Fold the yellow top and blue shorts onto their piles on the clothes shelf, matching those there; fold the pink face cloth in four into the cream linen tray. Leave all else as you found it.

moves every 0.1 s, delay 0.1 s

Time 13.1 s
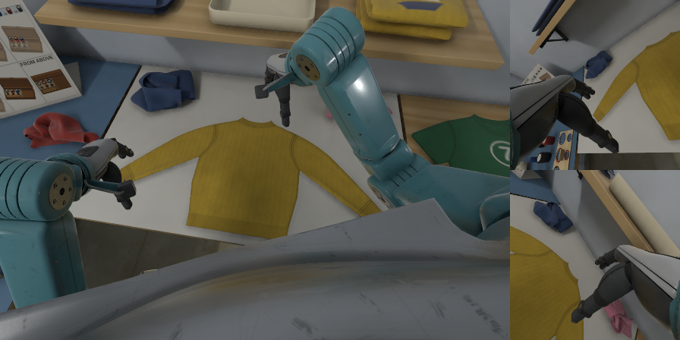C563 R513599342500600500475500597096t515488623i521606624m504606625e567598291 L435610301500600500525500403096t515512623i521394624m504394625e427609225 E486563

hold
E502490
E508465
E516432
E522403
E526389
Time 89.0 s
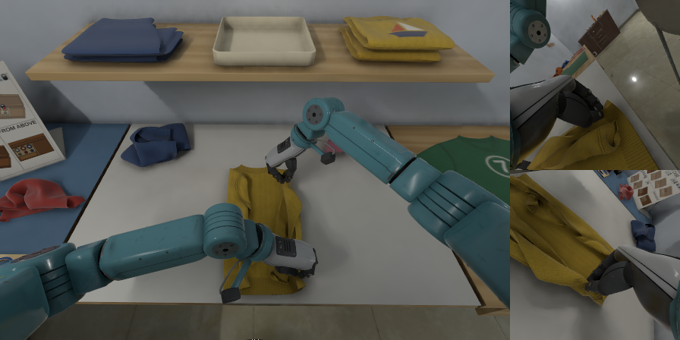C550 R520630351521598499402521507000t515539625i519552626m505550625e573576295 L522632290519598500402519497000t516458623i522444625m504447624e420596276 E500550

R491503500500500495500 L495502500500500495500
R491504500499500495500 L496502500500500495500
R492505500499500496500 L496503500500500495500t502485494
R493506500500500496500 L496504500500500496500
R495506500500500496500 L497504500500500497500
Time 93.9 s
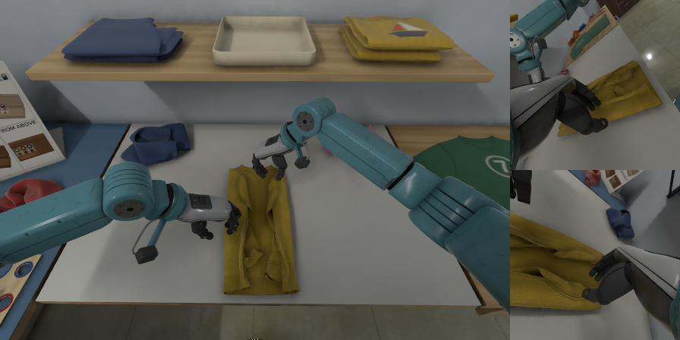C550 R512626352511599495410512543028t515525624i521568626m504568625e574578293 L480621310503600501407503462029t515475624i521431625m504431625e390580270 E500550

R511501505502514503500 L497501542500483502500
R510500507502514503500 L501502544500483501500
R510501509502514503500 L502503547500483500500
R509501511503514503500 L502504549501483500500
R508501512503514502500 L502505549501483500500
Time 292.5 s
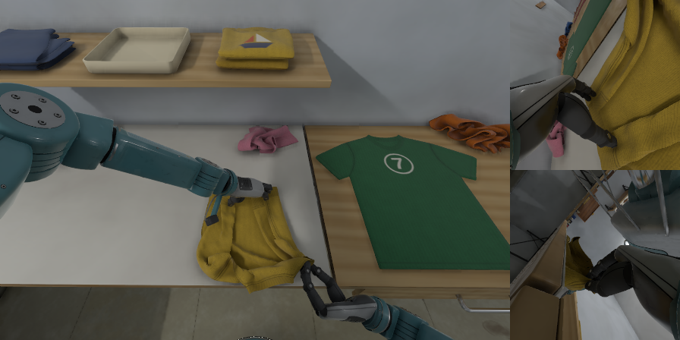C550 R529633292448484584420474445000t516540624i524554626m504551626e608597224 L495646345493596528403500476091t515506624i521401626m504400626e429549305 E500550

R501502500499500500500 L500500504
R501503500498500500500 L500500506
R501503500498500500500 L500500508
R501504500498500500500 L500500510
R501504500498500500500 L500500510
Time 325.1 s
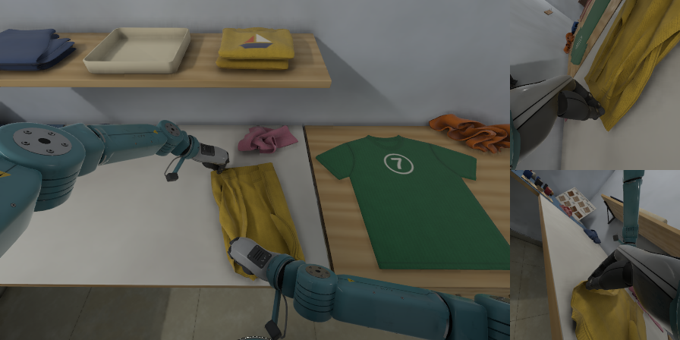C550 R489642301468591528431458558000t514542626i517554626m503549627e593602259 L471644373500596528402505483000t512451624i521454624m502452626e426561302 E500550

R501500500 L507490501502500503500
R502500500 L508493501502500505500t503505501i500495501m502498499
R503500500 L510496501502500506500
R503500499 L512496501502500506500
R503500499 L513497501502500506500t503495498i499505499m501504498
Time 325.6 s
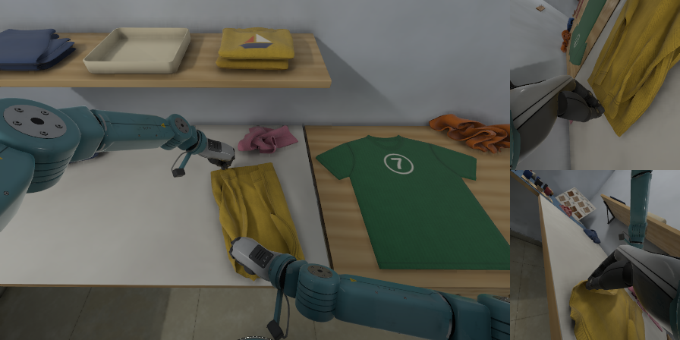C550 R490641301468591528431458558000t514542626i517554626m503549627e594601259 L475640373493595531401498483000t513452623i522451625m504449626e428553304 E500550

R503500500 L513498500503501506500t504490496i498509497m501506497
R503500500 L512499501503501507500t503493497i499507497m500505497e515493502
R503501500 L511500501502500507500t503504501i500499500m500501499
R503502499 L511502501502500506500
R503502499 L510504501502500506500t503500500i499499500m501501499
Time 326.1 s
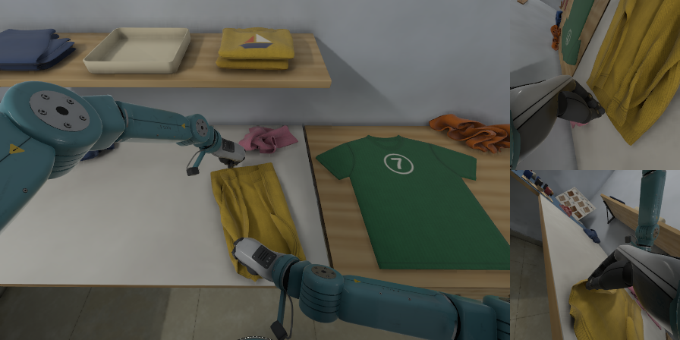C550 R491642301468591528431458558000t514542626i517554626m503549627e595601258 L480639374483592535402488484000t512452623i521453624m504449625e436549306 E500550

R503503500 L509506501501500507500t503497499i499501499m501503498
R503504500 L509506501501501506500t503496499i499502499
R503504500 L508506500502501505500t504495499
R503503500 L506506500502500505500
R502502500 L504506500501500504500t504497499i500501499
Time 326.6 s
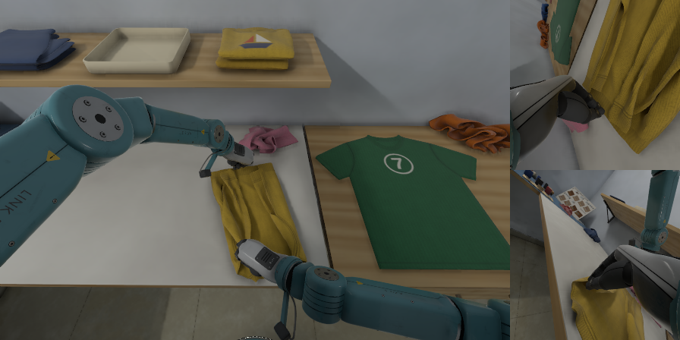C550 R493643301468591528431457558000t514542626i517554626m503549627e596601257 L485642374473588539404477484000t512453623i521453624m504449626e446549306 E500550

R501502499 L503504500t503499500i500500499m500503499
L501502500500500501500
L501501500500500501500t503498500
Lt503500500i500499500m500502499
L500500500t503502501i500498501
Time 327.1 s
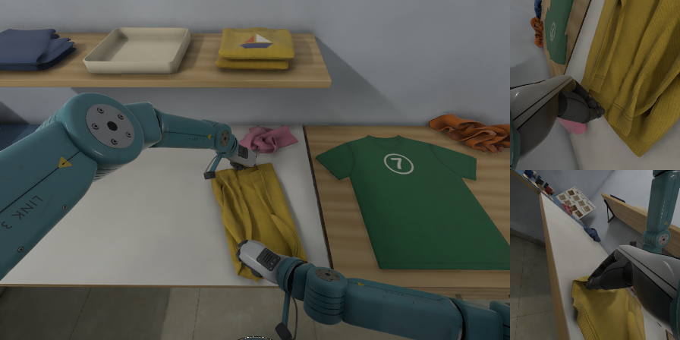C550 R493644300468591528431458558000t514542626i517554626m503549627e596601256 L486644374470587539405474484000t512453623i521453624m504449626e449551305 E500550

hold
Lt503501500m501502499
Lt503500501i499500500
Lt503499500i499502499
R500500499 Lt503497499i499503499m500503498
Lt503499499i500502499
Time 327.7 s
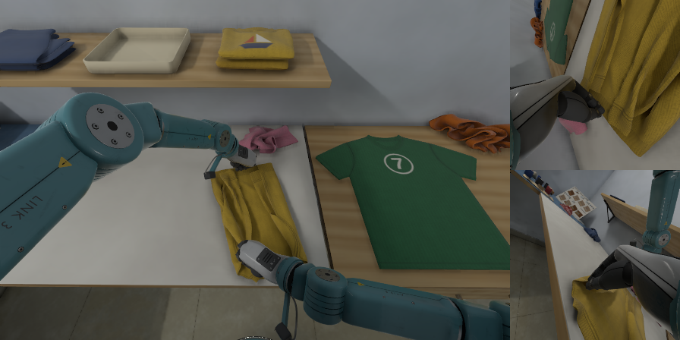C550 R493644300468591528431458558000t514542626i517554626m503549627e596601256 L486644374470587539405474484000t512452623i521451625m504448626e449551305 E500550

Lt504497499i499504499m501504498
Lt504498500i500502499
Lt504498500
Lt504494498i499504498m500505497
Lm500505497
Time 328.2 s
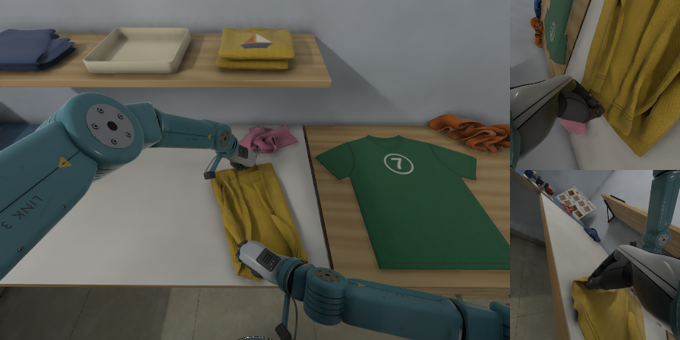C550 R493644300468591528431458558000t514542626i517554626m503549627e596601256 L486644374470587539405474484000t512452623i521452625m504448626e449551305 E500550

Lt504494497i499505497
Lt504493497i499506497m501505497
Lt504491496i499507497m501506497
Lt505487494i499509496m501508496
Lt505487495
Lt504488495m501507496
Lt504490496i498507497m501507497
Lt504491497i498506498m501506497
hold
Lt503495498i498504498m501505497
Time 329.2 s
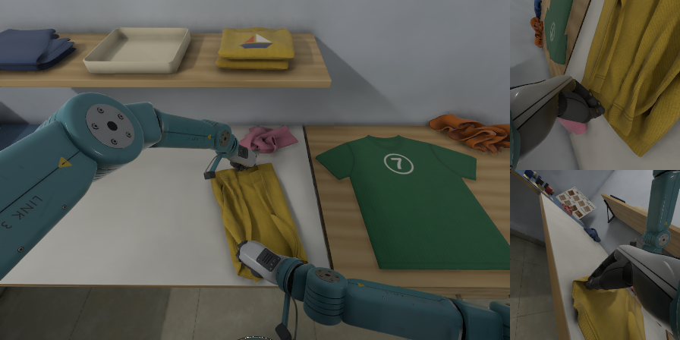C550 R493644300468591528431458558000t514542626i517554626m503549627e596601256 L486644374470587539405474484000t513451622i522453624m503449626e449551305 E500550

Lt503499499i499502499m501504498
Lt503498499i499503499
Lt504492497i499506497m501506497
Lt504491497i499507497
Lt504492497i499506497
Lt504492497
hold
Lt504492497
Lt504491497
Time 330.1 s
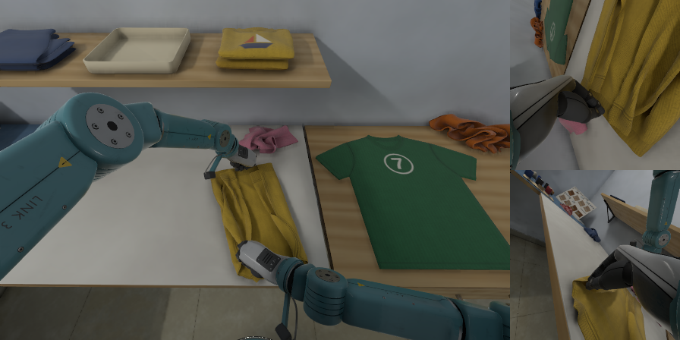C550 R493644300468591528431458558000t514542626i517554626m503549627e596601256 L486644374470587539405474484000t512451622i521453624m504448626e449551305 E500550

hold
Lt504492497
Lt504494498i499505498m501506497
Lt504495498
Li499505498
Li499505498
Lt504493498m500506497
Lt504493497i499506497
Lt504494498i499505498
Lt504495498i499504498m501505497
Lt504494498i499505498m501506497
hold
Lt504493497i499506498
Lt504494498i499505498
Lt503495498m501505497
Lt503496498i499504498
hold
L499499500500500499500t503502500i499499500m500500499
L498497500499500498500t503514502i501488501m500490500
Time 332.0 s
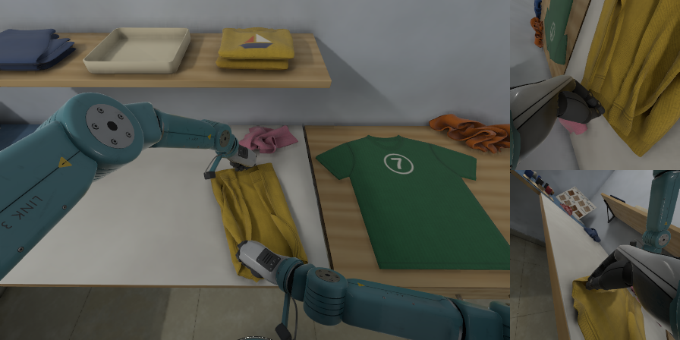C550 R493644300468591528431458558000t514542626i517554626m503549627e596601256 L486644374470587539405474484000t513451622i522453624m504448626e449551305 E500550

L497496500498500496500t503522503i500483502m500486500e486501500
L496495500498499495500t503522503i500484501m500488500e482503501
L494495499498499494500i499489500m500493500
L492494499497499493500
L491495499497500493500
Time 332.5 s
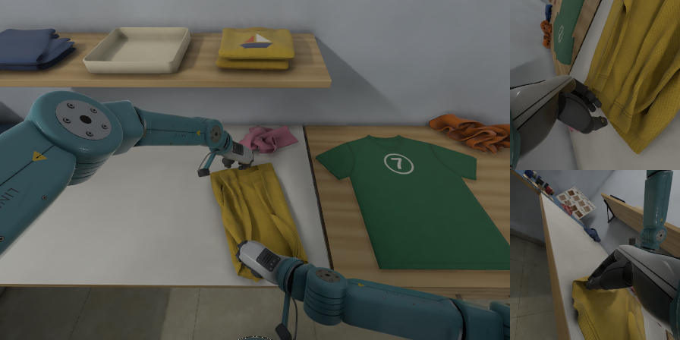C550 R493644300468591528431458558000t514542626i517554626m503549627e596601256 L484641374477590536403482484025t515473625i521434625m504433626e442552306 E500550

L490496499497500493500
L490497498496499492500
L490498498496499492500
L489499498497499492500
L488499498497499492500
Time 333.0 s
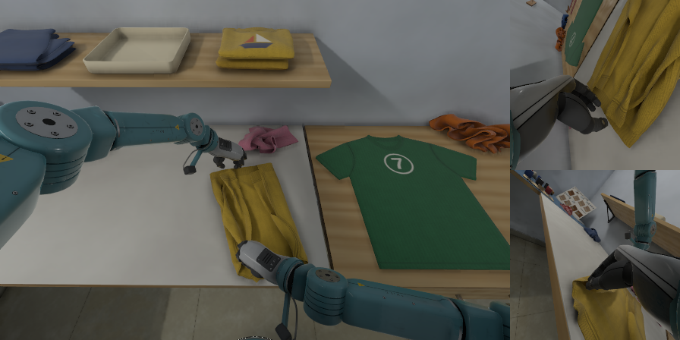C550 R493644300468591528431458558000t514542626i517554626m503549627e596601256 L480639373489595530402494483027t515474625i521433625m504432626e431554305 E500550

L487500497496499492500
L485501496496500493500
L484504495497500493500
L483506495497499492500
L485507496496499492500
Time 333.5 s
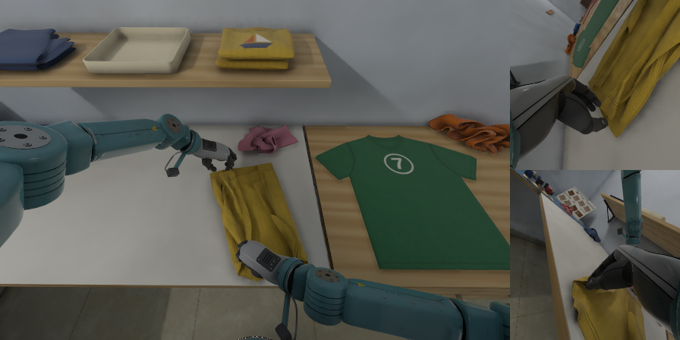C550 R493644300468591528431458558000t514542626i517554626m503549627e596601256 L472640371502597524402506482027t515474625i521433625m504432626e423559302 E500550

L488508497496500493500
L493510498498500496500
L496511498
L498510499
L500509500
